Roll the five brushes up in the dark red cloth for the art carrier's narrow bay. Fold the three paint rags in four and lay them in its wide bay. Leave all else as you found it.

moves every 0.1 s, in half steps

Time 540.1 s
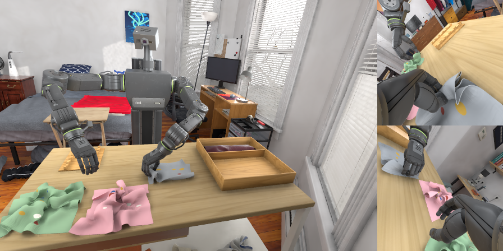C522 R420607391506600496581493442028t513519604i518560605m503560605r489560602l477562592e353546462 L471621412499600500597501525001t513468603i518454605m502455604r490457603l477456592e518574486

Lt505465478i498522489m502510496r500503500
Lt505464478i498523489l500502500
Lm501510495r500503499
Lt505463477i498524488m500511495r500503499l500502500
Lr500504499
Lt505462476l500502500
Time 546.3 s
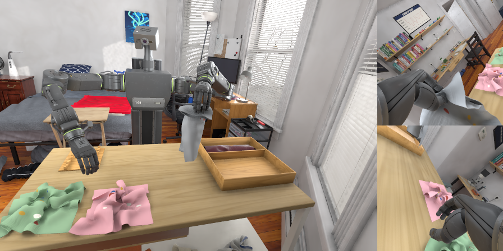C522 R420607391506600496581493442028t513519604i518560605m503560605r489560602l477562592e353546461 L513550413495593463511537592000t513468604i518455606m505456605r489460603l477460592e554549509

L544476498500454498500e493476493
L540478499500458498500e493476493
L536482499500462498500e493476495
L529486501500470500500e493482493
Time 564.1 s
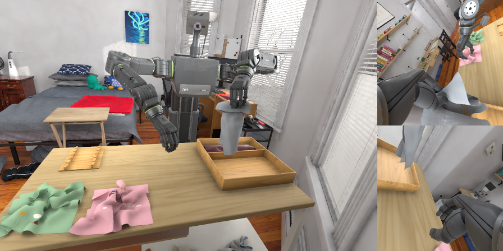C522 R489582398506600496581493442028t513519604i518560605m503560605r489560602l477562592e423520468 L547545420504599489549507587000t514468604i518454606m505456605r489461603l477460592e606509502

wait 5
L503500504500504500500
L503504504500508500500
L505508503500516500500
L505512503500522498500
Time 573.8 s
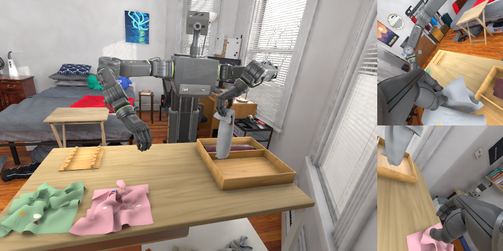C522 R466583396513599491581484444028t513519604i518560605m503560605r489560602l477562592e409527477 L539558433499600492600501500000t515467604i518454606m505456605r489462602l477460592e604517498

R449504501497498493500 L405504479495512507500e430514460
R449502501495498493500 L417506481496510509500e437516467
R453502501495498493500 L436516485498510511500
R456500502495498495500 L453530488498508511500
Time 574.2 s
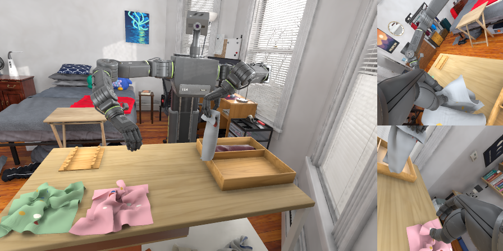C522 R457584396518598488581479446028t513519604i518560605m503560605r489560602l477562592e406530480 L525559429494599490600506494000t515467604i518454606m505456605r489462602l477460592e593519492

R464502503497498496500 L466548492500506510500
R468500502497498496500 L475564495500504510500
R478500502 L477570494500504510500
R484500503 L479570494500502510500
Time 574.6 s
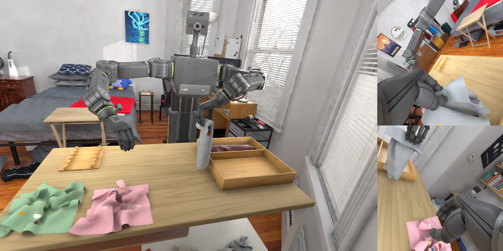C522 R452584396520597487581476447028t513519604i518560605m503560605r489560602l477562592e404532482 L520569427488599491599511491000t515467604i518454606m505456605r489462602l477460592e589527489

R493500503 L476562490500500512500
L475554488501498514500e470542491
L477546484501494516500
L478540480503492516500
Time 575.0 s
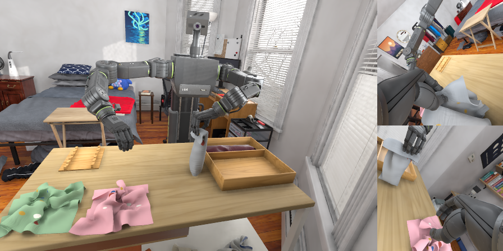C522 R451584396520597487581476447028t513519604i518560605m503560605r489560602l477562592e404532482 L516579425480598492598519493000t515467604i518454606m505456605r489462602l477460592e585534488

L478538478503490516500
L476538478503490516500
L476538478501490518500
L476538480501488518500
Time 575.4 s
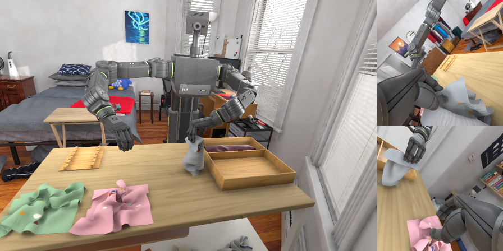C522 R451584396520597487581476447028t513519604i518560605m503560605r489560602l477562592e404532482 L511585420471596492596528499000t515467604i518454606m505456605r489462602l477460592e579541487

L474536482499486518500
L474538482499484518500
L473536485499484518500
L473536485499482518500
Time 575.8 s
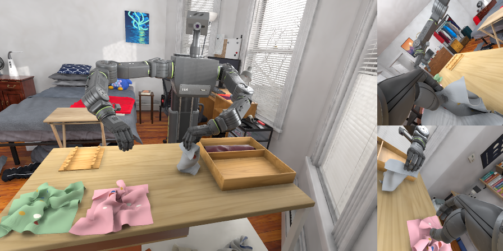C522 R451584396520597487581476447028t513519604i518560605m503560605r489560602l477562592e404532482 L507591417462592490592538507000t515467604i518454606m505456605r489462602l477460592e574548488

L469534487499480518500
L469536487499480518500
L472532489499482518500
L476526492501484514500
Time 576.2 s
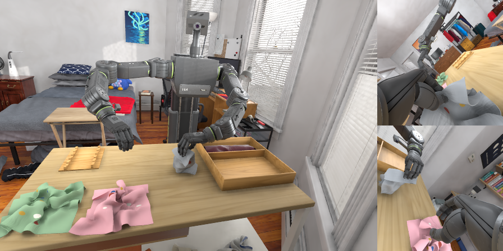C522 R451584396520597487581476447028t513519604i518560605m503560605r489560602l477562592e404532482 L501597414454588485586548516000t515467604i518454606m505456605r489461602l477460592e569554489

L485516497
hold
L500500502498498502500
L501498504
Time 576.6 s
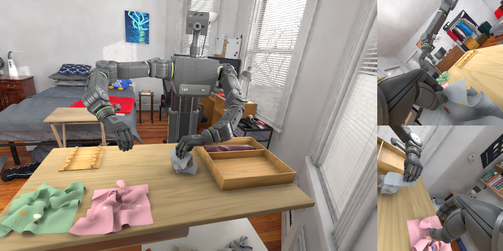C522 R451584396520597487581476447028t513519604i518560605m503560605r489560602l477562592e404532482 L500599413453587484585550519000t515467604i518454606m505456605r489461602l477460592e567556490

hold
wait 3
L503496506
hold
L503496506
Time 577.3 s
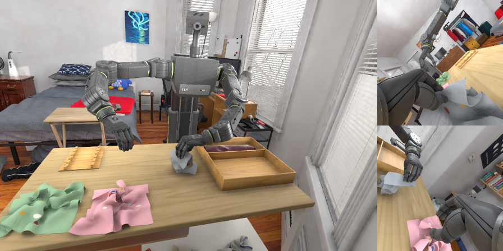C522 R451584396520597487581476447028t513519604i518560605m503560605r489560602l477562592e404532482 L500599413452586484584550519000t515467604i518454606m505456605r489461602l477460592e567556490

L503496506
hold
hold
hold
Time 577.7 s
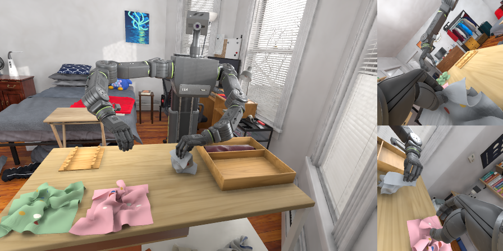C522 R451584396520597487581476447028t513519604i518560605m503560605r489560602l477562592e404532482 L500598413452586484584550519000t515467604i518454606m505456605r489461602l477460592e568556490

L496502513
L491506520
L484512534e525506505
L479516541
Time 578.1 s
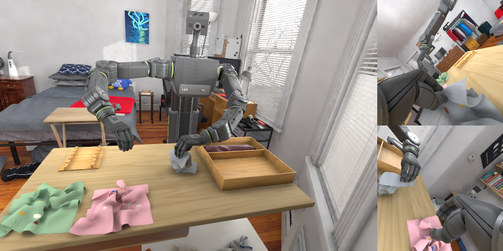C522 R451584396520597487581476447028t513519604i518560605m503560605r489560602l477562592e404532482 L498600416453586484584550519000t515467604i518454606m505456605r489461602l477460592e570557491

L479516541
L482514534
L490508522
hold
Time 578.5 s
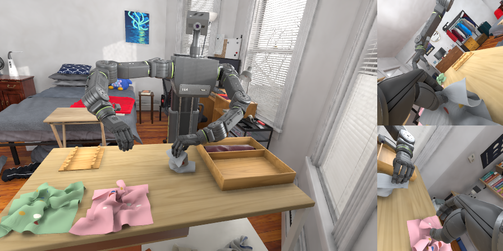C522 R451584396520597487581476447028t513519604i518560605m503560605r489560602l477562592e404532482 L495602421453587484584550519000t515467604i518454606m505456605r489461602l477460592e574559492

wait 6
L502498502
hold
hold
hold
hold
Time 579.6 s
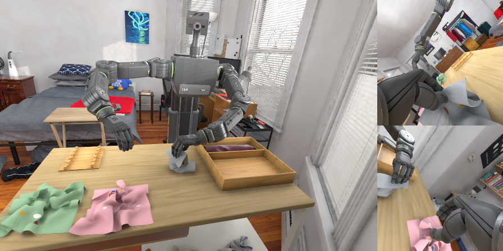C522 R451584396520597487581476447028t513519604i518560605m503560605r489560602l477562592e404532482 L495602421452586484584550519000t515467604i518454606m505456605r489461602l477460592e574559492

B500493500
B500482500
R496498503500500498500 B500468500
B500458500
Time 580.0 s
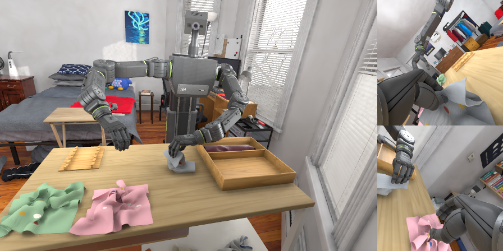C522 R446584395519597487582477447028t513519604i518560605m503560605r489560602l477562592e398532480 L490602420452586484584551519000t515467604i518454606m505456605r489461602l477460592e567559490

B500449500
B500445500
B500445500
B500448500
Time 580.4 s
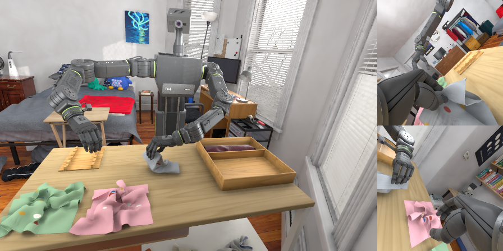C522 R424584389521597487581476447028t513519604i518560605m503560605r489560602l477562592e377532475 L468603414453587484585550519000t515467604i518454606m505456605r489461602l477460592e547559485

B500455500
B500464500
B500477500
B500490500
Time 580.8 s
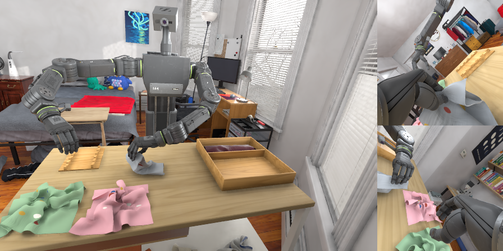C522 R408584385521597487581476447028t513519604i518560605m503560605r489560602l477562592e362532471 L453603410453587484585550519000t515467604i518454606m505456605r489461602l477460592e532559481

hold
hold
hold
hold
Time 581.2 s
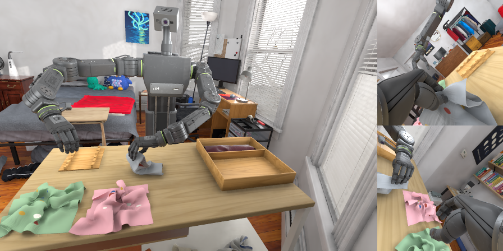C522 R410584385520597487581476447028t513519604i518560605m503560605r489560602l477562592e362532471 L454602410452586484584550519000t515467604i518454606m505456605r489461602l477460592e532559481

L494498501
hold
hold
hold
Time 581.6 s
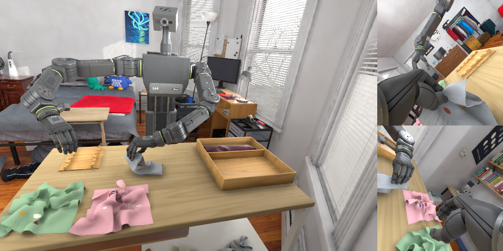C522 R409584385521597487581476447028t513519604i518560605m503560605r489560602l477562592e362532471 L453602410453587484584550519000t515467604i518454606m505456605r489461602l477460592e531559481

hold
hold
hold
R503498504 L503498504
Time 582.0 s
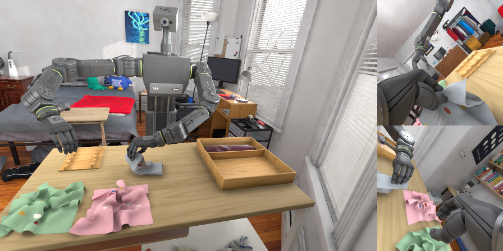C522 R409584385521597487581476447028t513519604i518560605m503560605r489560602l477562592e362532471 L453602410452586484584550519000t515467604i518454606m505456605r489461602l477460592e531559481

R507498505 L505498505 B500499500
R509498504 L509498506 B500497500
R511498506 L511498506 B500495500
R513498506 L516498507 B500493500
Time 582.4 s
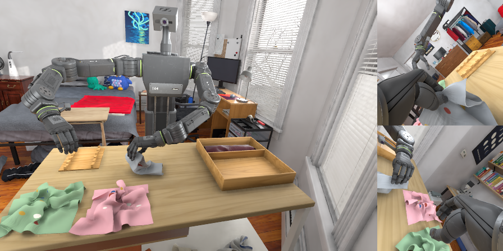C522 R409584385520597487581476447028t513519604i518560605m503560605r489560602l477562592e361532471 L453602410452586484584550519000t515467604i518454606m505456605r489461602l477460592e531559481

R520498507 L520498507 B500491500
R524496508 L524498508 B500490500
R528496511 L526498509 B500489500
R531498513 L530498511 B500488500
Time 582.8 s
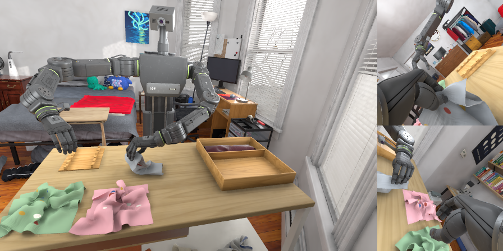C522 R408584384521597487581476447028t513519604i518560605m503560605r489560602l477562592e357532470 L452602409453586484584550519000t515467604i518454606m505456605r489461602l477460592e531559480

R535498512 L535498512 B500486500
R537498511 L537498513 B500485500
R537498511 L537498513 B500484500
R539498513 L539498513 B500484500
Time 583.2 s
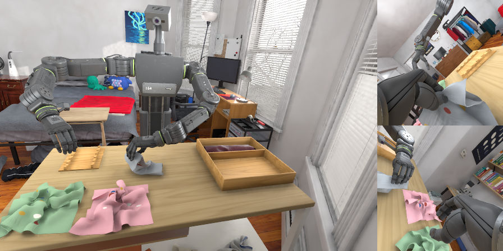C522 R408584384520597487581476447028t513519604i518560605m503560605r489560602l477562592e352531468 L452602409453586484584550519000t515467604i518454606m505456605r489461602l477460592e531560481

R541498515 L541498515 B500483500
R543496514 L543498514 B500483500
R545496514 L543498514e532496510 B500482500
R543498514e512488486 L543498512 B500482500
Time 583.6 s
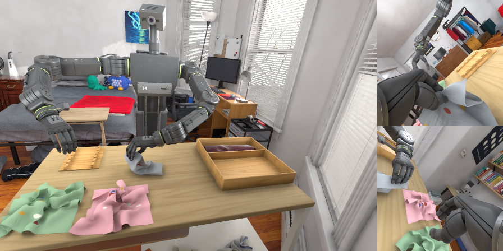C522 R408584384520597487581476447028t513519604i518560605m503560605r489560602l477562592e346531465 L452602410452586484584550519000t515467604i518454606m505456605r489461602l477460592e530560481

R543498514e512488488 L543498512 B500482500
R541498513 L543498512 B500483500
R541498515 L541498515 B500484500
R541498513 L539498515 B500484500
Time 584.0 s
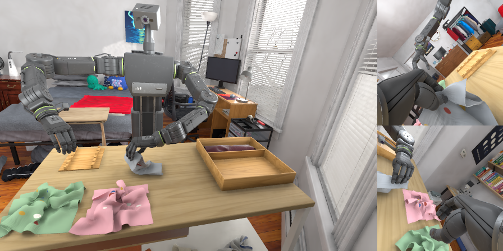C522 R408584384521597487581476447028t513519604i518560605m503560605r489560602l477562592e340529461 L452602409453586484584550519000t515467604i518454606m505456605r489461602l477460592e529560482

R539498513 L539498513 B500485500
R537496511 L535498512 B500486500
R533498512 L532498510 B500487500
R530498511 L530498511 B500488500
